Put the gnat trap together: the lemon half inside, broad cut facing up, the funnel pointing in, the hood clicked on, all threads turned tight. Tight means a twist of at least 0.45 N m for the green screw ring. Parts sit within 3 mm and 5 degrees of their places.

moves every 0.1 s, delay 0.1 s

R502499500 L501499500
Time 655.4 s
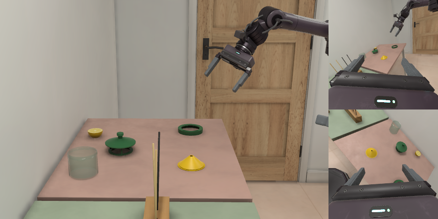C516 R546577594440573467427468560110e660538628 L592571465447507584581533548110e700592409

L494498496499496496500
L482496490497491489500
L470494484496486483500
L461492480496481479500
L459492478496478479500
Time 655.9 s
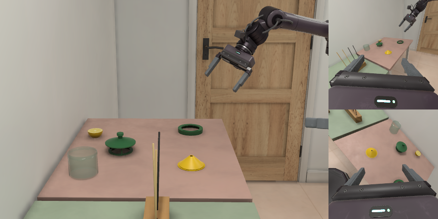C516 R546577594440573467427468560110e660538628 L580569460435526572576517563110e688589400

L463492479496478482500e451477471
L467492480497479484500e449476477
L468492480498479485500e443477485
L467492479498478485500e438477493
L468491481497478487500e439474498
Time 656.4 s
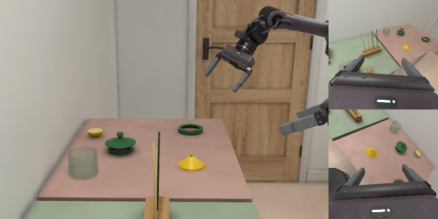C516 R546577594440573467427468560110e661538628 L560565448424552540547501588110e658576389

L471491483497479490500e450466497
L474491484498480491500e462452492
L478491484498482492500e472446491
L482492486498484494500e480449494
L489495490499489496500e487465498
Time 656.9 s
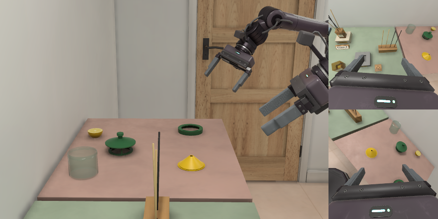C516 R546577594440573467427468560110e661538628 L545561440425566510513500599110e638552386

R501499499 L496497495e495486500
hold
hold
hold
hold
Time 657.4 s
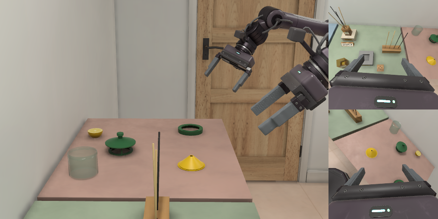C516 R546577594440573467427468560110e661537628 L543560439426567507509500600110e637548386

hold
hold
L503499500
hold
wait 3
B503496495
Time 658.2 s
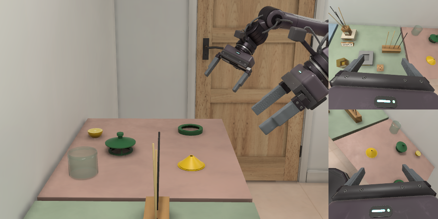C516 R546577594440573467427468560110e661537628 L544560439426567507509500600110e637548386

B509490488
B515484480
B521478473
B526472465
B530466459
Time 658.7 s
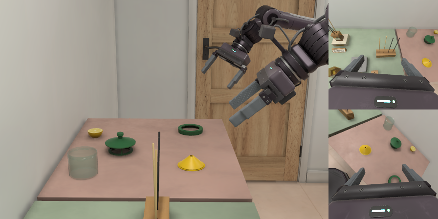C516 R542577610438573473433468566110e659537635 L526560456427567513518500598110e615548396

B534462453
B537458448
B539454444
B542451441
B544449438
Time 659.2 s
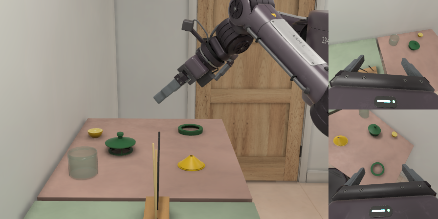C516 R538577651434573486447468579110e658537651 L491560503431567528537500593110e566548426

B544448437
B544448437
B544448437
B543450438
B542452441
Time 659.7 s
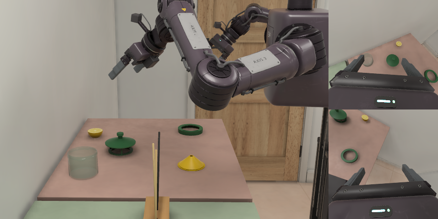C516 R544577700432573502468468589110e661537670 L463560568440567544559500581110e517548474

B539455445
B536459450
B532463455
B528468461
B524474467
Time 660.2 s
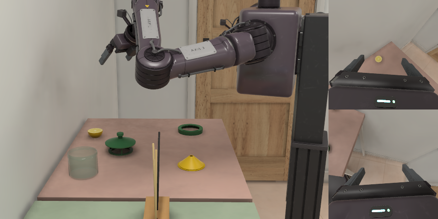C516 R556577733433573514484468593110e665537682 L453561617448567553572500570110e492548511

B519480474
B514486482
B508492490
hold
hold
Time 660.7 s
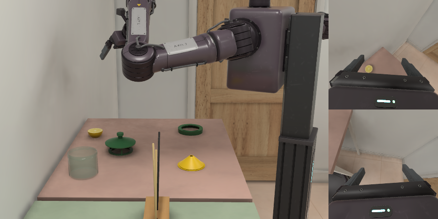C516 R562577746435573519491468594110e668537689 L451561638452567557577500564110e481548534

hold
hold
hold
hold
hold
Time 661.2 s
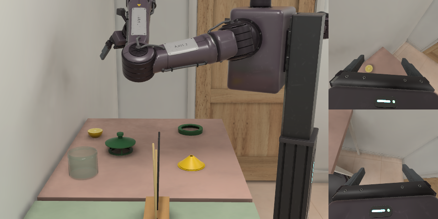C516 R562577746435573519491468594110e668537689 L452561638452567557577500564110e481548534

hold
hold
hold
L494515496492504499460e499495501
L487533493483509497500e497488503
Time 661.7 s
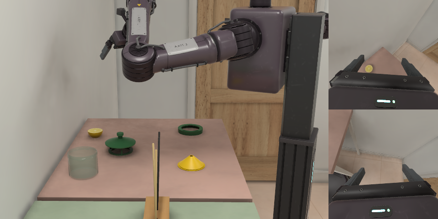C516 R563577746435573519491468594110e668537689 L451563637454570555578503562110e481547534

L481546490478514495500e496479506
L478553488474518494500e494474512
Re500498501 L477554486474519493500e493472523
Re500499501 L479554486475520491500e493472534
L479553486477521490500e495473543
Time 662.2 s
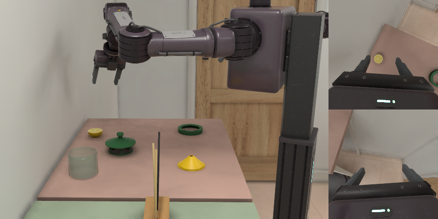C516 R562577746435573519491468594110e668537689 L439592632479594527595513528070e477534544

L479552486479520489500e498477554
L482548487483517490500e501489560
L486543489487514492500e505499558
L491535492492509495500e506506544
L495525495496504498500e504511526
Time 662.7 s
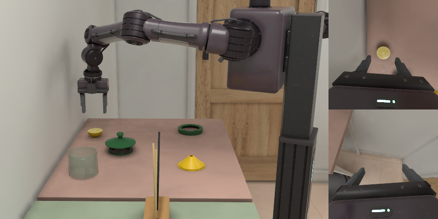C516 R562577746435573519491468594110e668537689 L430615627499600502600501498070e478528568

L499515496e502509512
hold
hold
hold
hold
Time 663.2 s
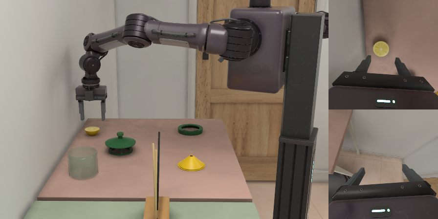C516 R562577746435573519491468594110e668537689 L429621626500600500600500496070e479530574

hold
hold
L516500492500496500500
L531499487500488500500
L531498487500472500500e496495468
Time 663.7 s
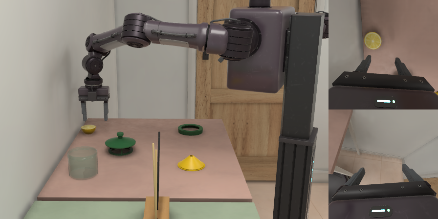C516 R562577746435573519491468594110e668537689 L436621624500600500600500504070e477529566

Re498502504 L524498490500457500500e499495482
L515499495500450500500e500496491
L507500499500448500500e500500498
L502500500500448500500e500501502
L500500500500448500500e500501505
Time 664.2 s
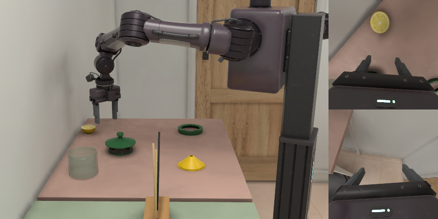C516 R562577746435573519491468594110e668537689 L443620622500600500558500581070e477528560

L497499501500448500500e500503506
L496499502501448500500e501499509
L495500502500448500500e501500510
L494499503500448500500e501501511
L493499503500448500500e500506510
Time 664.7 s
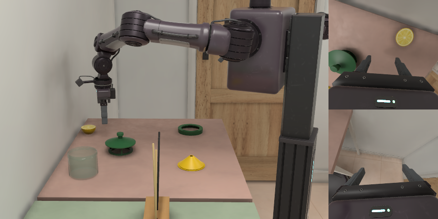C516 R562577746435573519491468594110e668538689 L440620624500600500463500593070e477528564

L492499503500449500500e501503512
L492500503500449500500e501503512
L492499504500448500500e502502514
L492499504500448500500e502503514
L492499504500449501500e502503513
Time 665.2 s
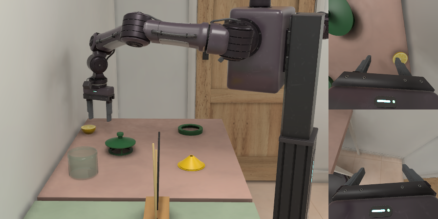C516 R562577746435573519491468594110e668538689 L435620626500600500402500521070e478529570

L492500504500449500500e502504514
L491500504500448500500e503505517
L492499504500448500500e503505516
L492499504500448501500e503507516
L492499503500449501500e506506518
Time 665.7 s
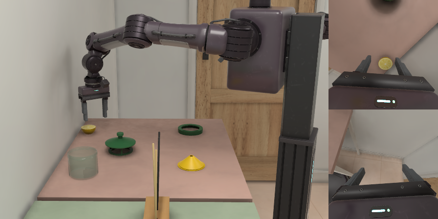C516 R562577746435573519491468594110e668538689 L430620629500600500429500430070e480532577

L492501503501450500497e506507519
Re499500503 L492507503501455500496e507514521
L495515502500463500500e508520523
L498521501500478501500
L500523499
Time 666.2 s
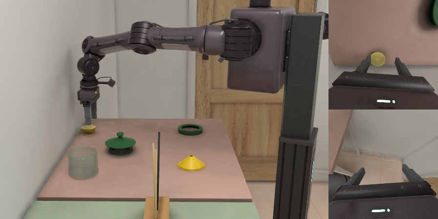C516 R562577746435573519491468594110e668538689 L426626632500600500495500400066e483539586

L501521498500499500497
L501514498
L501506499500501500497
hold
L502506497499500500497
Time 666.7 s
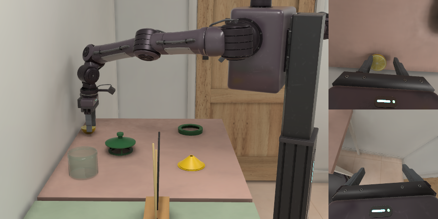C516 R563577746434573519491468594110e668538689 L426632632500600501495501400060e485544590

hold
L502505496499500500497
L502505496
L502505495499500500497
hold
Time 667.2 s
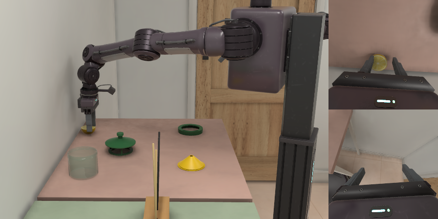C516 R563577746435573519491468594110e668538689 L426632632500600501496501400051e484543589

L503505496498500500497
hold
L503505495498500500497
hold
L503505496499500499497
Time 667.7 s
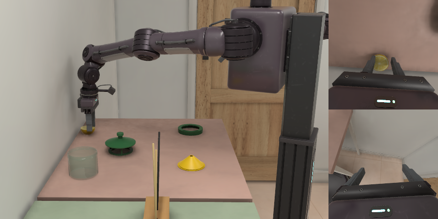C516 R563577746435573519491468594110e668538689 L426632632499600501496501400045e484543589

hold
L503505496498500500497
hold
L503505496499501500497
hold
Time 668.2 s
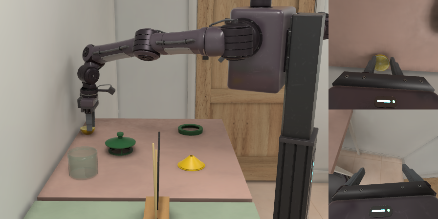C516 R563577746435573519491468594110e668538689 L426632632499600501496501400040e485543590

L503505495499500499500
hold
hold
hold
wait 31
L501500498500500500500
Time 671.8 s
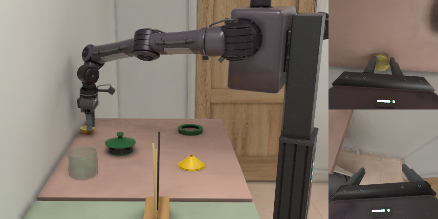C516 R563577746435573519491468594110e668538689 L426632632499600501495501400039e484543589

hold
L501500498500500500497
hold
hold
L502499498500500500496
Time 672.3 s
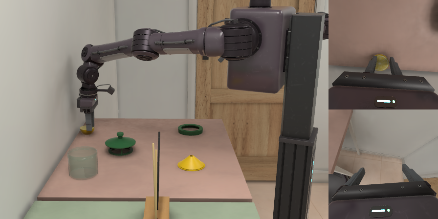C516 R562577746435573519491468594110e668538689 L425632632499600502496502400037e484543588

hold
L501499498500500500497
hold
L502500498500500500497
hold
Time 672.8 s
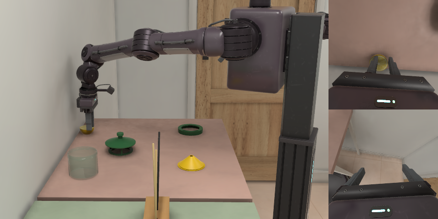C516 R562577746435573519491468594110e668538689 L425631632500600502496502400027e484543589

L502499498501500500540
L502499498501500500540
L502500498500500500540
L502499498500500500540
L502499498500500500533
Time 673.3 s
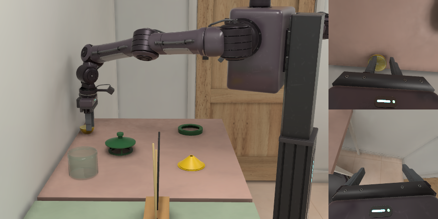C516 R562577746435573519491468594110e668538689 L425631632500600502496502400052e484543588

hold
L502500498
hold
L503497498499500500500
L504489496498500500500
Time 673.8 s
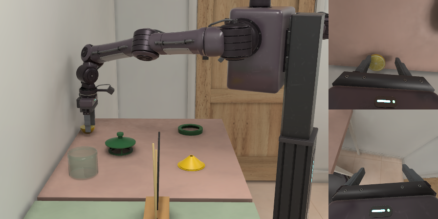C516 R562577746435573519491468594110e668538689 L425631632500600501496501400070e484543589

L505481496498501500500
L504477496
L503478497500500500500
L502484498e499488498
L502491498e500493501
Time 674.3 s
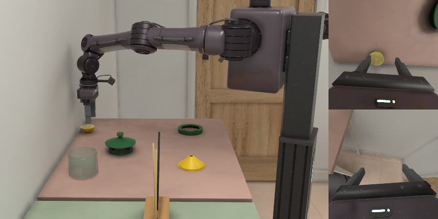C516 R562577746435573519491468594110e668538689 L426621632500600500495500400070e482536585

Le501499503
hold
hold
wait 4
L502499498
L502499497
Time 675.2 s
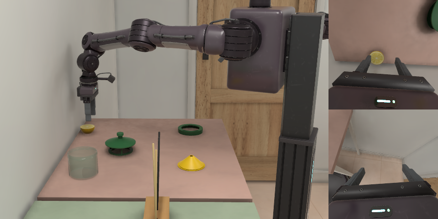C516 R562577746435573519491468594110e668538689 L426620632500600500495500400070e482535585

hold
hold
L500500500
L494501507500500503500
L489504515500500506497
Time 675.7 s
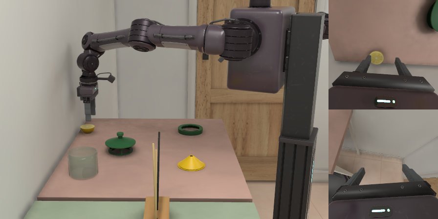C516 R562577746435573519491468594110e668538689 L426620632500600500495500400070e483535586

L490512513500500506500
L494519508501500504500
L498521502
L501519498
L502515497500500500497
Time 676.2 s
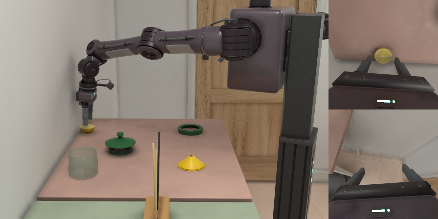C516 R562577746435573519491468594110e668538689 L421629638493600500495500400067e490545598

L502510497
L502504498
hold
L502499498
L502499498500500501497
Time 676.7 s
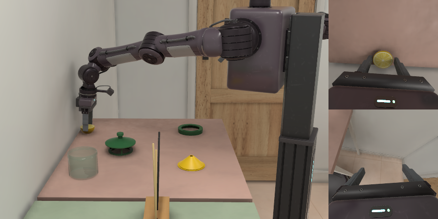C516 R562577746435573519491468594110e668538689 L421633638493600500496500400064e490547598

hold
L502499497500500500497
hold
L503499498501500500497
hold
